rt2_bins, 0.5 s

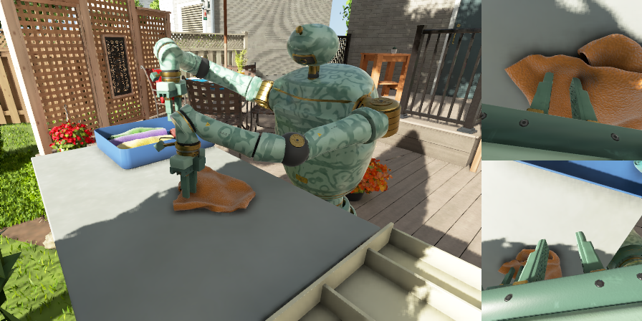R 552 -279 989, 0 3 -100, -86 -50 -1, 40. L 643 -32 828, 4 0 -100, -89 -46 -3, 25. Base. Camera 975 620 1232, -58 -72 -39, -78 62 1

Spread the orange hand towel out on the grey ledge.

0 128 128 128 128 128 128 163 141 139 151 124 119 116 174 128 128 128
